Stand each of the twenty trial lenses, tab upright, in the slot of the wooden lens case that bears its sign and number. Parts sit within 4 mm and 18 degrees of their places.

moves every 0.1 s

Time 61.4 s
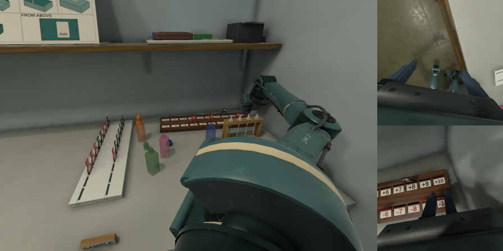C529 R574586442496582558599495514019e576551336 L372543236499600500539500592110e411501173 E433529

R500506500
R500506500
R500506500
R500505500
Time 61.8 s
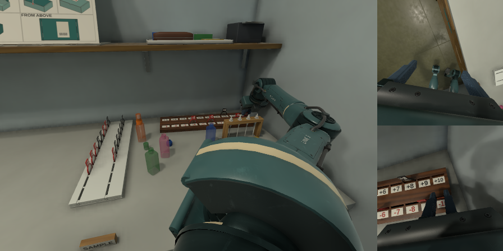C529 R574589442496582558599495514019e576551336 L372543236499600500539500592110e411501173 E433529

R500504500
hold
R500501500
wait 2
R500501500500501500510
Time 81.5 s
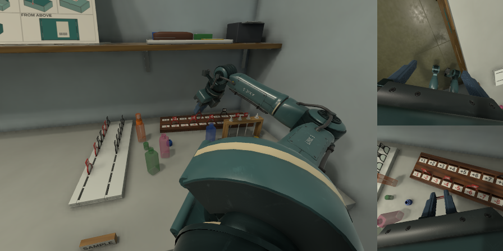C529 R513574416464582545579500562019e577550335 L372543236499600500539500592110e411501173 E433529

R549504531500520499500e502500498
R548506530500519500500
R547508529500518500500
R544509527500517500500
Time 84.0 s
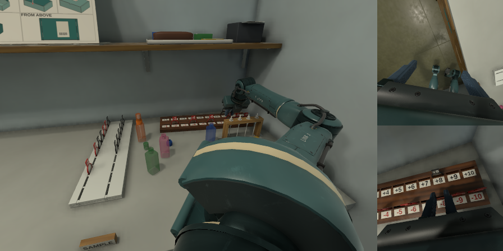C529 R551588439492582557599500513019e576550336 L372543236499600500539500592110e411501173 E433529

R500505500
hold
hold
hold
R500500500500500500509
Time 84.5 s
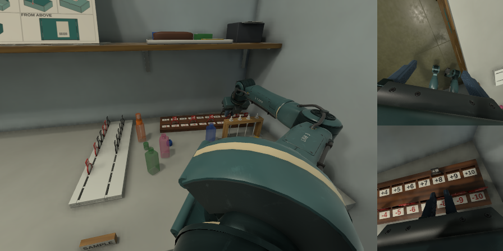C529 R552589439492582557599500513019e576550336 L372543236499600500539500592110e411501173 E433529

hold
hold
hold
hold
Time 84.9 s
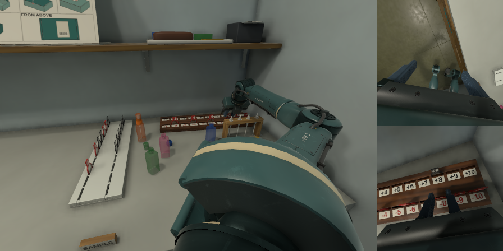C529 R552589439492582557599500513028e576550336 L372543236499600500539500592110e411501173 E433529

hold
hold
hold
hold
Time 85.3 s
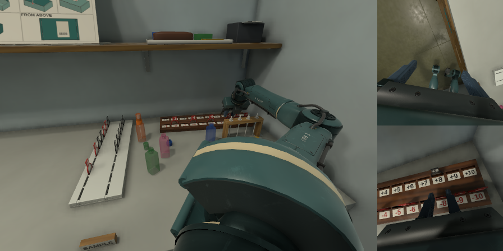C529 R552589439492582557599500513028e576550336 L372543236499600500539500592110e411501173 E433529

R500489500500500500504
R499478499500499500506
R490474493500495499500
R480477488501491499500e503500497
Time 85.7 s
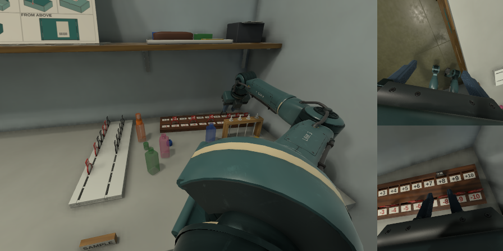C529 R549581437490582557598499518034e576548335 L372543236499600500539500592110e411501173 E433529

R469480482501487499500e504501496
R462483478501484498500e504502495
R456486474501482498500e504501495
R453489472501481498500e501501499
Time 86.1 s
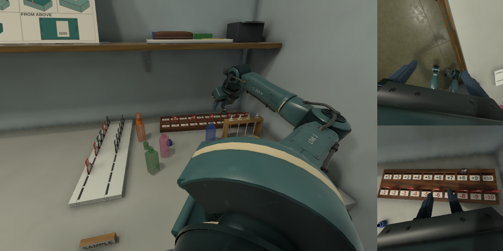C529 R535574429481581555593497537034e578549334 L372542236499600500539500592110e411501173 E433529

R451492471501480498500
R449494471501480498500
R449497471501480498500
R448498471501480498500e493500508
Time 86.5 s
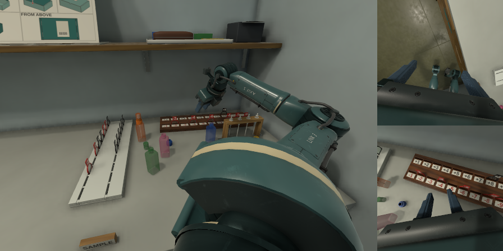C529 R511572415467581548576492565034e578548334 L372542236499600500539500592110e411501173 E433529

R449500471501481498500e491501510
R449501470501481498500e490499511
R449502471500480498500e486499514
R450503471501480498500
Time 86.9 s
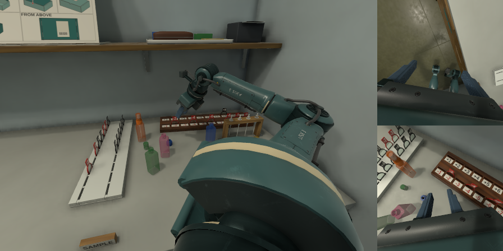C529 R492572404459582539557490581034e573548339 L372542236499600500539500592110e411501173 E433529

R450504471501480498500
R450505471501481498500
R449505473501481498500
R449506473501480498500
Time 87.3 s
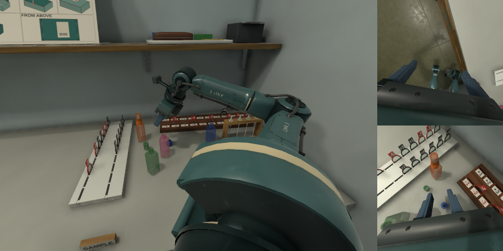C529 R468575390451583526528487595034e564546346 L372543236499600500539500592110e411502173 E433529

R449506474501480498500
R449507475501481498500
R450508477501481498500
R451508480501481498500
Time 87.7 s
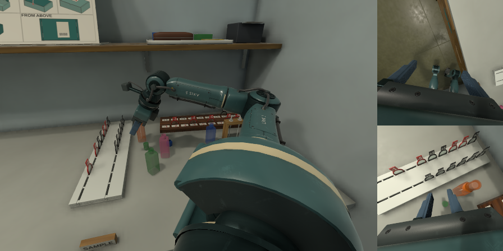C529 R447579380448585513500485599034e550544355 L372543236499600500539500592110e411501173 E433529

R455509484501483499500
R460510488501485499500
R470509492501488499500
R479508495500492499500
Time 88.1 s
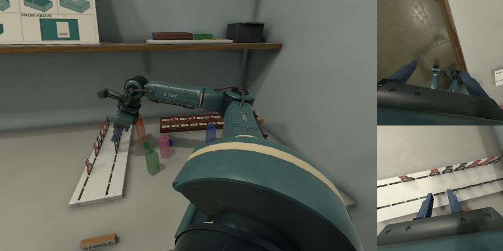C529 R431583375448586503479484597034e535544359 L372543236499600500539500592110e411501173 E433529

R490506498500496500500
R497504500
hold
hold
hold
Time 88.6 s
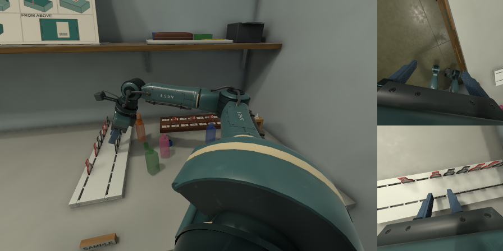C529 R430585374448586502477484596034e532544360 L372543236499600500539500592110e411501173 E433529

R500509500
R500517500500500500495
R500518500
R500512500500500500494
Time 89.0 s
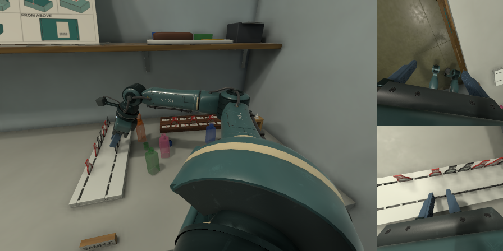C529 R430590374448586502477484596029e532545360 L372543236499600500539500592110e411502173 E433529

R501506498
R501501497
R501500497
hold
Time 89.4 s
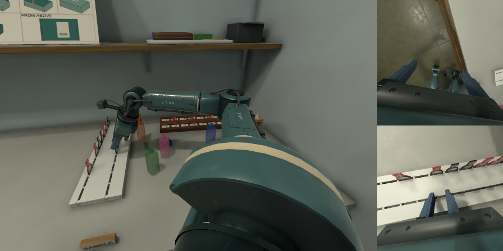C529 R430591374448586502477484596026e533545360 L372543236499600500539500592110e411502173 E433529

hold
R499500500500500500490
hold
hold
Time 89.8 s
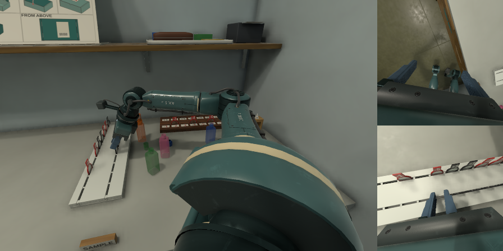C529 R430591373448586502477484596019e533545360 L372543236499600500539500592110e411502173 E433529

hold
hold
R500500500
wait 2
R500496500
R500491500
R501485500
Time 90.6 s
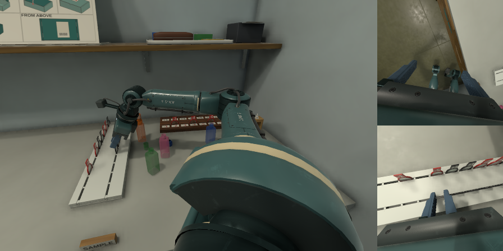C529 R430590373448586502477484596019e533545360 L372543236499600500539500592110e411502173 E433529

R502481500500501500500
R507480500500505500500
R514482500499509501500
R521486502499513501500
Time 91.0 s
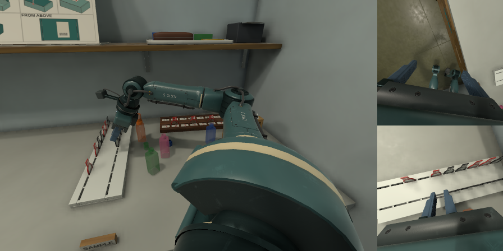C529 R433582373448585505484485598019e536544359 L372543236499600500539500592110e411502173 E433529

R525490505498515501500
R527493508498517501500
R529495511498519501500
R531497515498520501500
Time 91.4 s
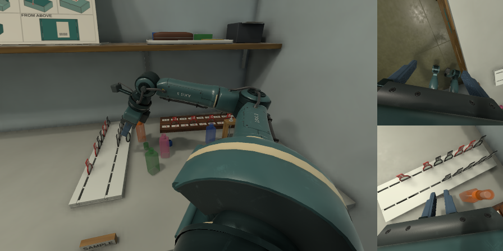C529 R444578377449585516509487599019e546544356 L372543236499600500539500592110e411502173 E433529

R531499519498519501500e523504491
R530501523498519501500e518505493
R527501527498519501500e514504494
R525501532498520501500e510501496
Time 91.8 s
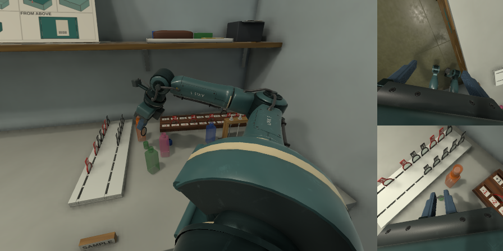C529 R455577385453584526533490594019e554544353 L372542236499600500539500592110e411501173 E433529

R522503536498520501500e505500498
R519503540499520501500e500499501
R516503542499519501500e495499503
R513503544498519501500e490499506
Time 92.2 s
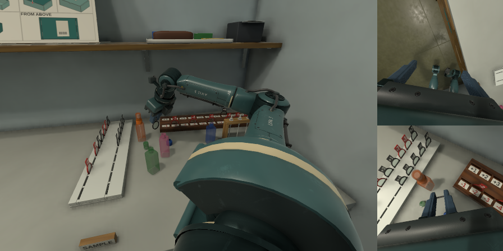C529 R464578400461585536559493581019e554545352 L372542236499600500539500592110e411501173 E433529

R512503546498520501500e485499507
R511502545499520501500
R512502544499519501500
R512501543499519501500
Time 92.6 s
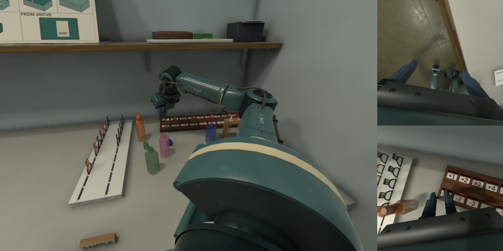C529 R470579422472585544581496558019e547544356 L372542236499600500539500592110e411501173 E433529

R513500541499520501500
R514499538498520501500
R515499534498519501500
R514502529499518501500
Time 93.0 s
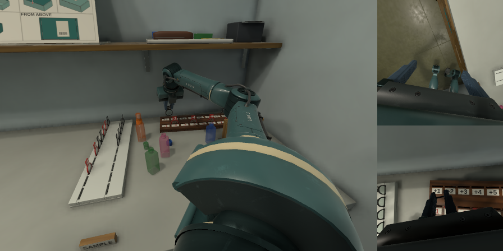C529 R476580438484586548594499533019e537544359 L372542236499600500539500592110e411501173 E433529

R512504524500516501500e481496503
R510509518500512500500
R507513512500508500500
R504512506500504500500
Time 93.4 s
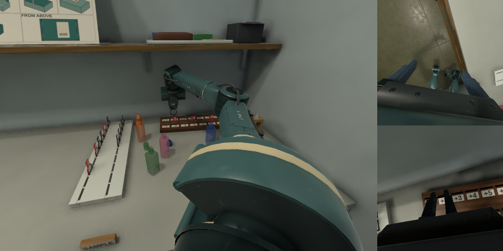C529 R480584446493587549599500515019e531544360 L372543236499600500539500592110e411502173 E433529

R501506502
hold
hold
hold
R500501499
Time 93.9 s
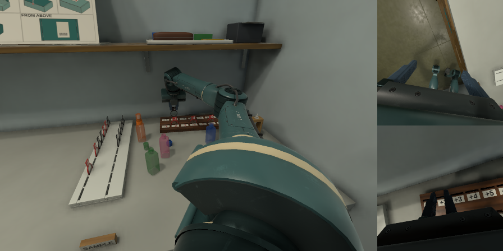C529 R480585447493587550599500514019e530544360 L372543236499600500539500592110e411502173 E433529

R500503499
R500505499
R500505499
R500505500
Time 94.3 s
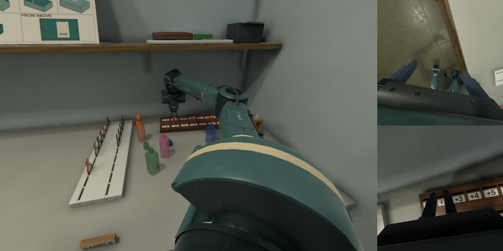C529 R480587446493587550599500514019e531544360 L372543236499600500539500592110e411502173 E433529

R500506500
R500506500
R500505500
R500505500
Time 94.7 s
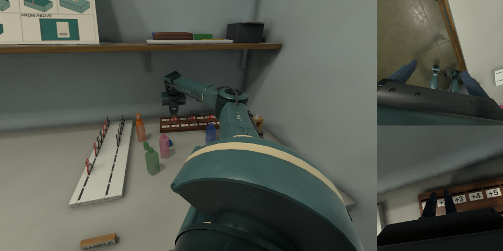C529 R480590446493587550599500514019e531545360 L372543236499600500539500592110e411502173 E433529

R500505500
R500504500
R500502500
hold
hold
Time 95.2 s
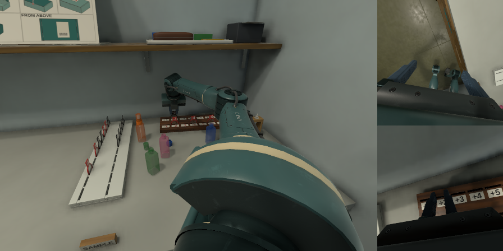C529 R480591446493587550599500514019e531545360 L372543236499600500539500592110e411501173 E433529

R500500500500500500510
R500500500500500500509
hold
hold
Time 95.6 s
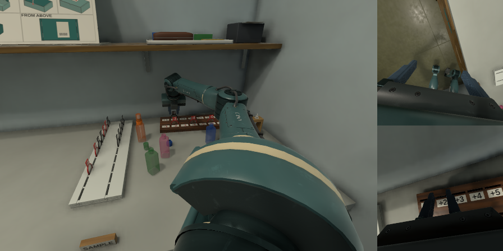C529 R480591446493587550599500514028e531545360 L372543236499600500539500592110e411502173 E433529

hold
hold
hold
hold
hold
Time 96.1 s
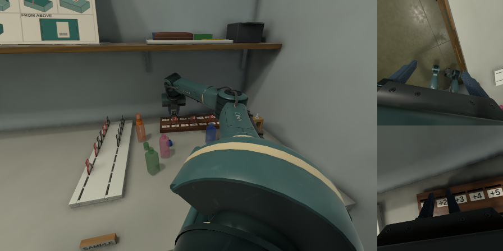C529 R480591446493587550599500514028e531545360 L372543236499600500539500592110e411502173 E433529

R500489500500500500504
R500478499
R495474493500496501500
R488478488501491501500
